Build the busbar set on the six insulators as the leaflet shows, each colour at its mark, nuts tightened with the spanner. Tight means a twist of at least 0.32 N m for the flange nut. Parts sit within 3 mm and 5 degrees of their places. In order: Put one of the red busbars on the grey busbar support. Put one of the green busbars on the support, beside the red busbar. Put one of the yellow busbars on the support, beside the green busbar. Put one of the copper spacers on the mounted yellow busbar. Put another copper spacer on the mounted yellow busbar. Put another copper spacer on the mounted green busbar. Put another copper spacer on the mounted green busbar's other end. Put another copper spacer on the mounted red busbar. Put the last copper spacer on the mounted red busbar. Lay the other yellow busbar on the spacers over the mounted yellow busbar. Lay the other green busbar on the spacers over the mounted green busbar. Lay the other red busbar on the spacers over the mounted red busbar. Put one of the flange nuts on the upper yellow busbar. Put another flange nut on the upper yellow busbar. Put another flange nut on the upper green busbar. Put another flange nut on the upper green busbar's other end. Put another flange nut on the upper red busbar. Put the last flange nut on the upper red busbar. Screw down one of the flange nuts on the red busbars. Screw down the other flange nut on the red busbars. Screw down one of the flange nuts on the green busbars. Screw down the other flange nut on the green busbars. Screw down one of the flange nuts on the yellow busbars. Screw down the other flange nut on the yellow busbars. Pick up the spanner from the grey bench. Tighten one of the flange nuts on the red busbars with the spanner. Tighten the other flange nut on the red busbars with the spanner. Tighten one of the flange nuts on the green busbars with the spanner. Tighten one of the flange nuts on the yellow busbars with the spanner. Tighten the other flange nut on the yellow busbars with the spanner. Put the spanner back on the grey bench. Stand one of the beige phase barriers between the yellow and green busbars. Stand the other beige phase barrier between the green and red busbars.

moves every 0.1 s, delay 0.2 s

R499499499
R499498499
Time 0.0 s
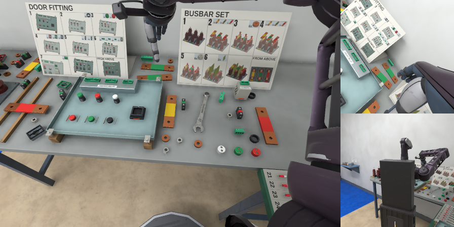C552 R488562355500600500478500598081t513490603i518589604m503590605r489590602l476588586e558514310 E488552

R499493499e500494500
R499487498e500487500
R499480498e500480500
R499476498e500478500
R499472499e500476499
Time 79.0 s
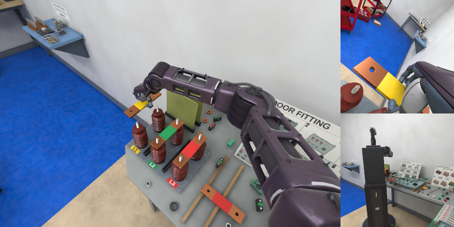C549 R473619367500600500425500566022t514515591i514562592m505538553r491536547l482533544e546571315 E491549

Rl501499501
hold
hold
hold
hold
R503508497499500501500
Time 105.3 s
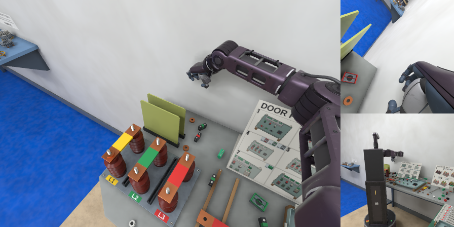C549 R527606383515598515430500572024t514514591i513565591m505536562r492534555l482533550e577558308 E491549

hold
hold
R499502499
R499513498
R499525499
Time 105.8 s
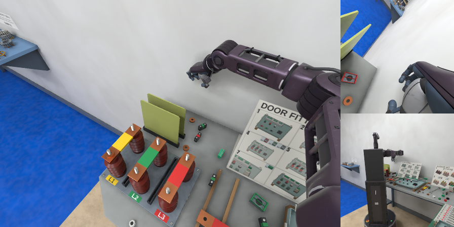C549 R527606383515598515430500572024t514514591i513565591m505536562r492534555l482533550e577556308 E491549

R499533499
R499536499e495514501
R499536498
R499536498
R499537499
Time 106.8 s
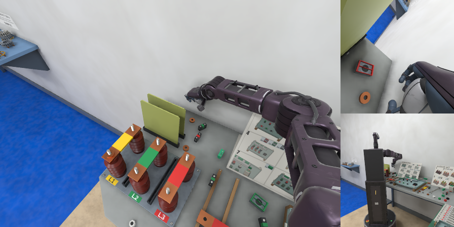C549 R527640383515598515430500572024t514514591i513565591m505536562r492534555l482533550e570573308 E491549

R499533498
R499528498
R500517499
R500507499
hold
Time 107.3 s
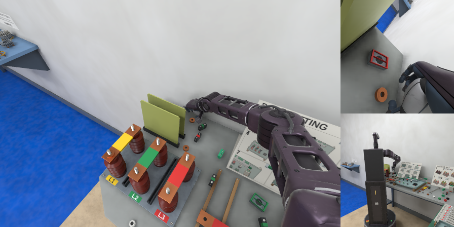C549 R527656383515598515430500572024t514514591i513565591m505536562r492534555l482533550e564582308 E491549

hold
R500506498
R500513498
R500516497500501500500
R499514498
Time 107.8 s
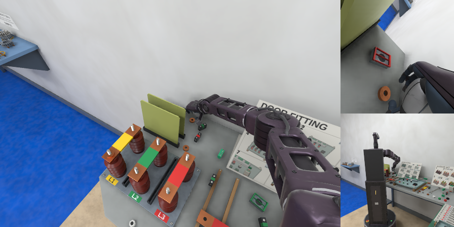C549 R528660383515598515430500572024t514514591i513565591m505536562r492534555l482533550e562584307 E491549

R499512499500500500500
R499510499
R499505499
hold
hold
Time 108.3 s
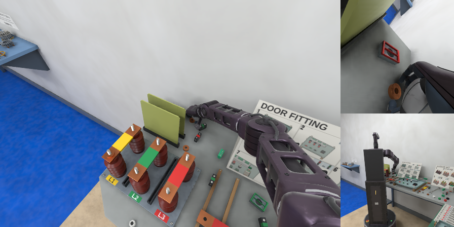C549 R528665383515598514431500572024t514514591i513565591m505536562r492534555l482533550e558588307 E491549

hold
Rt500505500i500495501
hold
Ri500495500
Ri501495500
Ri501494500
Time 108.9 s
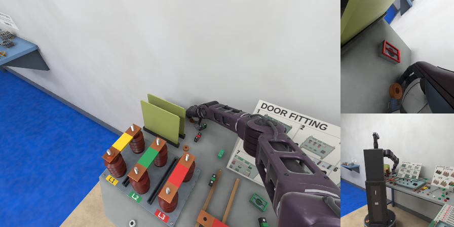C549 R528665383515598514431500572017t514518591i514560592m505536562r492534555l482533550e558588307 E491549

Rt501502500i501495500
Rt501503500
Rt500501499i500498499
Rt500503498i501496497m500500498r500500498l500500499
R499500499t500506498i501493497m500500497l501500498
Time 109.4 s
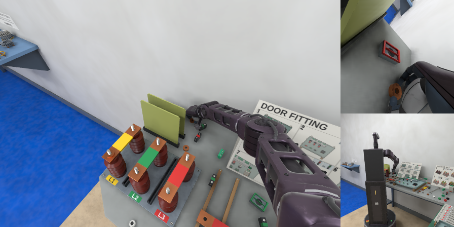C549 R528665383515598514431500572014t514519591i515555592m505536562r492534555l482533550e558588307 E491549

Rr500500497
Rt500506498i501492497m500500497l501500498
R499497499r500500498l500500498
R499494499m500500497r500500498l500500498e505493503
R500490499
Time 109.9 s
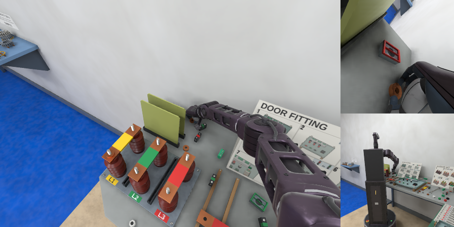C549 R527664383515598514431500572012t514521590i514556592m505536558r492534552l482533547e558588307 E491549

R500489499m500500497r500500498l500500498
R500485498
R499478498m500500498r500500498l500501498
R500467499
R499456499
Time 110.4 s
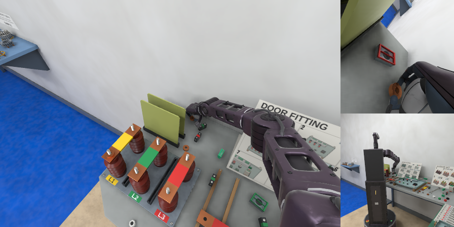C549 R528656382515598514431500572012t514522590i514556592m505536554r492534549l482534544e563583308 E491549

R499448499m500501499r500501499l500501499
R499444499
R499444499e518469499
R499445498e514468501
R499444499t499505498r500501499
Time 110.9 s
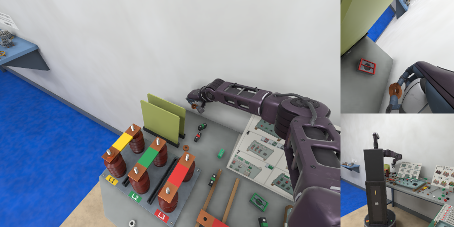C549 R528634383515598515431500572012t514522590i514556592m505537553r492535548l482535543e573569308 E491549

R499445499
R499450499
R499460498
R499473499
R499487499
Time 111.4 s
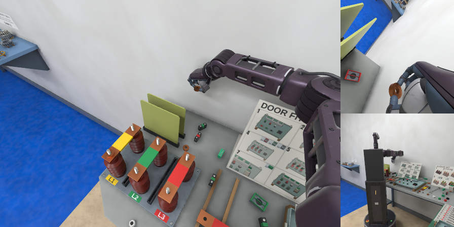C549 R528608383515598515431500572012t514522590i514556592m505537553r492535547l482535543e578556308 E491549

hold
hold
hold
R499497498e501497499
R499491498e501490499
R499482499e500481500
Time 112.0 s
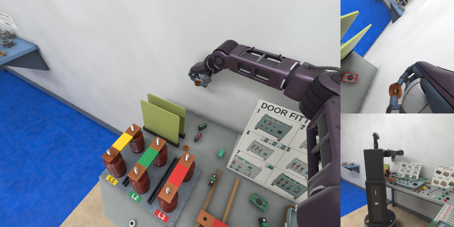C549 R528605383515598514431500572012t514522590i514556592m505537553r492535547l482535543e578555308 E491549

R499475499e500476500
R499472499e500474500
R499474498e500475500
R499481499e500480500
R499490499
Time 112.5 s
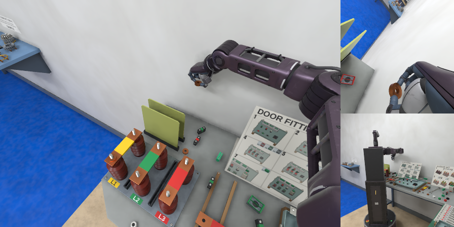C549 R528605382515598514431500572012t514522590i514556592m505537553r492535547l482535543e578555308 E491549

hold
hold
hold
hold
R485502489500498500500
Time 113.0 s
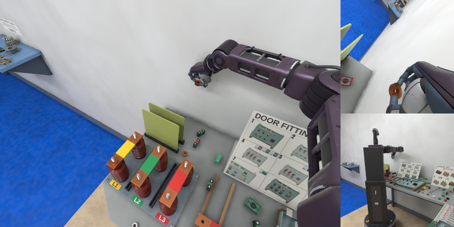C549 R528605383515598514431500572012t514522590i514556592m505537553r492535547l482535543e578554308 E491549

R470506480500497500500
R458510473500495500500
R452511469500494500500
R449511467500494500500
R449511467500494500500e481505509
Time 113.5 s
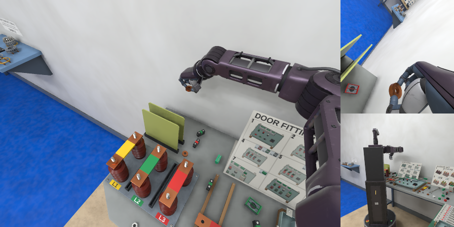C549 R511609372514598515426500567012t514522590i514556592m505537553r492535547l482535543e575556309 E491549

R449511467500494500500e479505509
R449512467500494500500e474509510
R450513467500494500500e473511509
R450511468500494500500e469510509
R450512467500494500500e467511508
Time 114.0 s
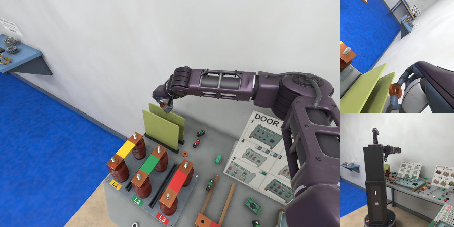C549 R489615358513598517420500560012t514522590i514556592m505537553r492535547l482535543e564561314 E491549

R451511468500494500500e464511507
R457509472500495500500
R468507479500496500500
R482504488
hold
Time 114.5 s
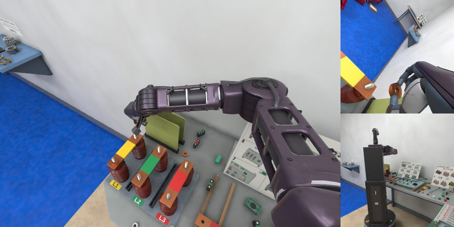C549 R467621344511598518415500553012t514522590i514556592m505537553r492535547l482535543e548566317 E491549

hold
hold
hold
R498510499501500501500
R498520499
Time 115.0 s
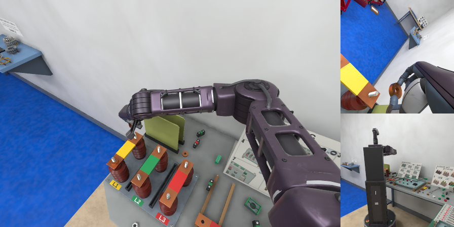C549 R465621343511598518415500552012t514522590i514556592m505537553r492535547l482535543e547566317 E491549

R498525498501500502500
R498523498
R499519499501500501500
R499515499
R499508498
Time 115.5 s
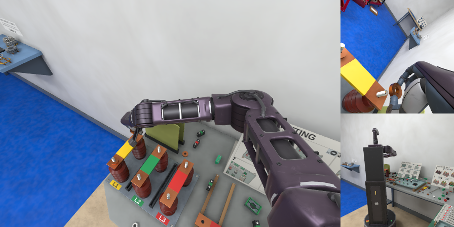C549 R465632343509598519415498552012t514522590i514556592m505537553r492535547l482535543e546574315 E491549

hold
hold
R500501499
R500503499
R500505499
R500506499
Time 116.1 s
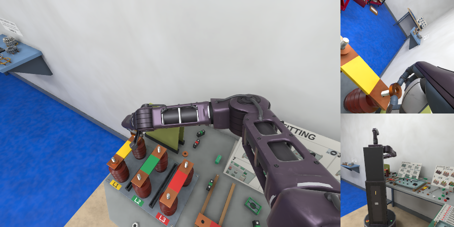C549 R465634343509598519415497552012t514522590i514556592m505537553r492535547l482535543e546576314 E491549

R499509499
R499512499t499504499i502491496r499501500
R500513499e498506498
R500513499e498504499
hold
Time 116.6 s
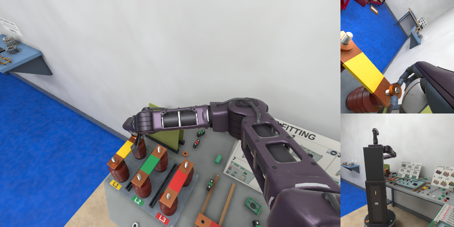C549 R465639343509598519415497552012t514522591i515556592m505537553r491536547l482535543e545579313 E491549

R499503499
hold
hold
Rt499504499i501493497
Rt500501499i500498499
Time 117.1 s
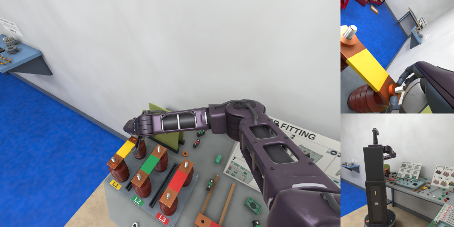C549 R465641343508598519415497552013t514521591i515555592m505538552r491536547l482535543e545579314 E491549

Rt500499500i500501500
Rt500497500i500503500
Rt499494501i500505500
Rt499491500i499509499m500499505r500498502l500499503
Rt500496499i499506499r500499502
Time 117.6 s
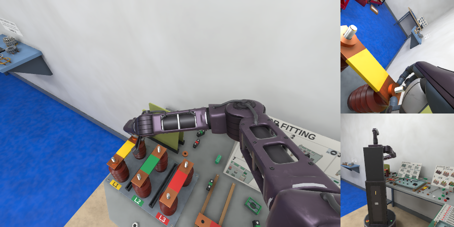C549 R465641343509598519415497552018t513518591i515559592m505538552r491536547l482535543e545579314 E491549

Rm500499509r500499505l501498505
R499500498i499500500l500500503
R499491498499500500500m500500507l500500502
R498481498498500501500m500501507r500500502l500500501
R499467500493500503500m500501507l501500501
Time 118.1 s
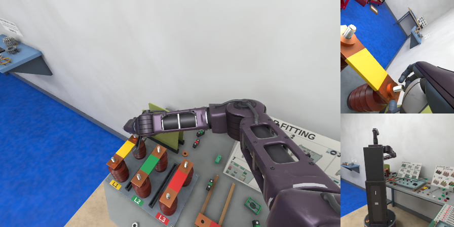C549 R465640343508598519415497552024t513514590i513565591m505536560r491535552l481534548e545578314 E491549

R500459501489500505500m500500501r500500502l501500501
R501460501487500506500m500500498
R500467500489499505500l500500501
R499480499493499503500r500499501
hold
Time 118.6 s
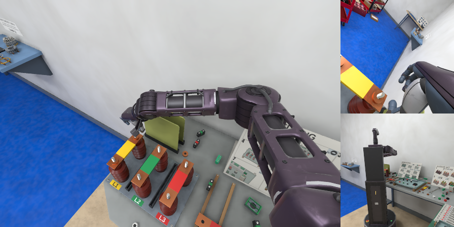C549 R465623343501600503415499552024t513514590i513565591m505537563r491535555l482533549e549568316 E491549

R499498499
hold
hold
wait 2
B498498496
B494494488
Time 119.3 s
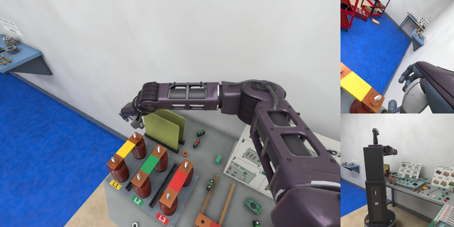C549 R465621343500600500414500552024t513514590i513565591m505537563r491534555l482533550e550567316 E491549

B490489479
B486485471
B482480462
B478476454
B475473447
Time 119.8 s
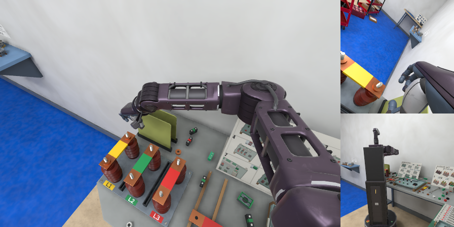C549 R465621343500600500414500552024t513514590i513565591m505537563r491534555l482533550e554567314 E491549

B471470440
B468468435
B465466430
B463463424
B460461419
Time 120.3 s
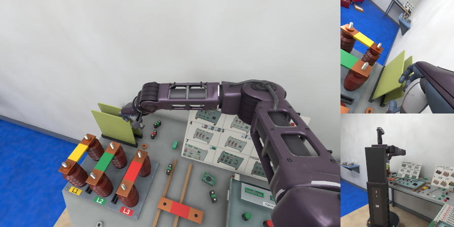C549 R465621343500600500414500552024t513514590i513565591m505537563r491534555l482533550e555567313 E491549

B460460418
B458459415
B458458415
B457458414
B458459416
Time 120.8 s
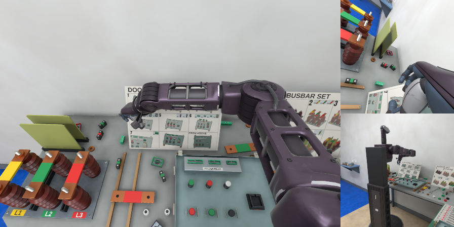C549 R465621343500600500414500552024t513514590i513565591m505537563r491534555l482533550e556567312 E491549

B458460416
B460461419
B462462422
B465464427
B467466432
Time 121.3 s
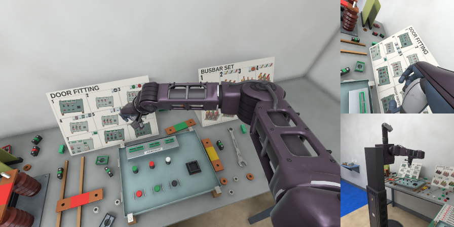C549 R465621343500600500414500552024t513514590i513565591m505537563r491534555l482533550e554567313 E491549

B469468437
B473472444
B477476451
B480479458
B484483467
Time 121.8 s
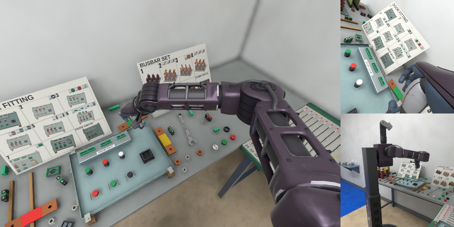C549 R465621343500600500414500552024t513514590i513565591m505537563r491534555l482533550e549567317 E491549

B488487475
B493492483
B497496492
hold
hold
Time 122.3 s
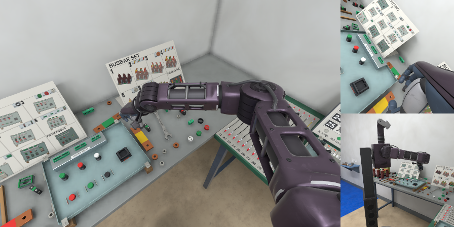C549 R465621343500600500414500552024t513514590i513565591m505537563r491534555l482533550e549567317 E491549

hold
hold
hold
hold
hold
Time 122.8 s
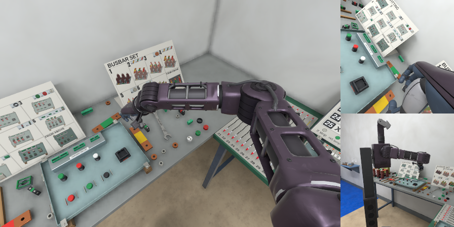C549 R465621343500600500414500552024t513514590i513565591m505537563r491534555l482533550e550567316 E491549

R511510503500498500500
R525522506500497500500
R538532509500496500500
R543536511500495500500
R545537512500495500500
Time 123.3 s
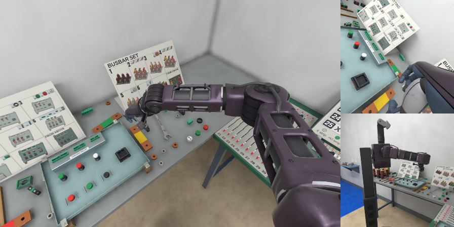C549 R474628345500600500413500548024t513514590i513565591m505537563r491534555l482533550e557570314 E491549

R544537512500495500500
R544538511500494499500
R543539511500494499500
R537538510500495500500
R528536507501497500500
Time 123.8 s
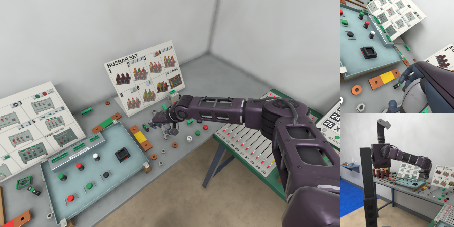C549 R494645351500600500409500541024t513514590i513565591m505537563r491534555l482533550e567577309 E491549

R518535504501498500500e495520493
R509533502
R503532500
R500529499
R499518499
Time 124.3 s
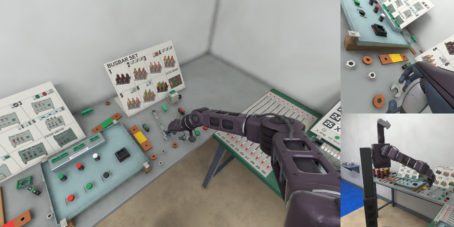C549 R505664354500600500407500537024t513514590i513565591m505537563r491534555l482533550e564588304 E491549

hold
hold
hold
hold
R500509500500499500500
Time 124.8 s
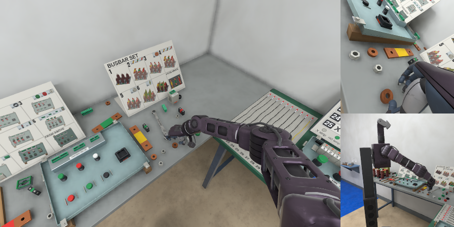C549 R505670354500600500407500537024t513514590i513565591m505537563r491534555l482533550e562592303 E491549

R501519500
R501523498
R500518498
R499510498
hold
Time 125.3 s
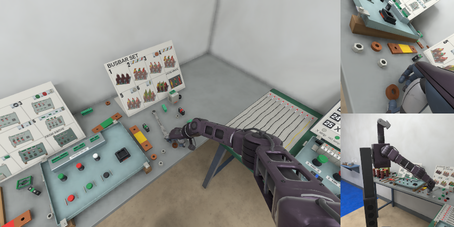C549 R505678354500600500407500536024t513514590i513565591m505537563r491534555l482533550e557597301 E491549

R499500499
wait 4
R500499500
R500499501
hold
hold
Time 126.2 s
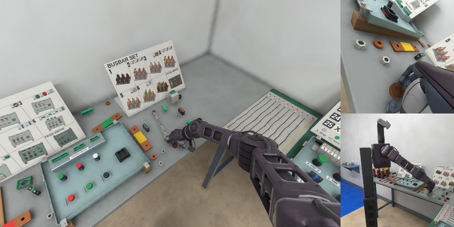C549 R506679355500600500407500536024t513514590i513565591m505537563r491534555l482533550e555598301 E491549

hold
Rt501504500i501495500
hold
Rt500504500i500495500
Ri500495500
Rt500502500i501495500
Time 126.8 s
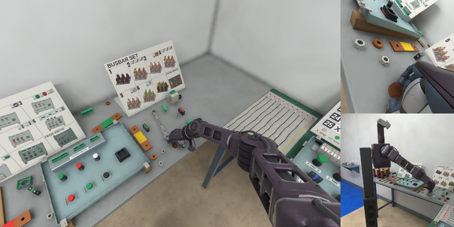C549 R506679355500600500407500536017t514518590i514559592m505537563r491534555l482533550e555598301 E491549

Rt501503500i501495500
Rt501500500i500499500
Rt500502499i500498498m500500499r500500499
Rt500504498i501495497m500500497r500500497l501500498
Rt500505499
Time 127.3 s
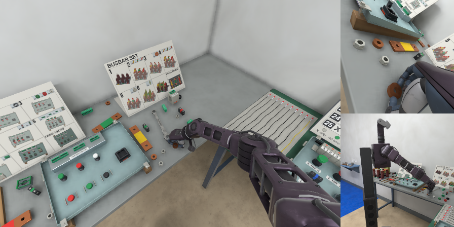C549 R506679355500600500407500536014t514520590i514555591m505537562r491534555l482533550e555598301 E491549

Rt500506499i501494499m500500497l501500498
Ri501493498m500500497r500500498l501500498
R499497499r500500498
R499493499m500500497r500500498l500500498
R499490499
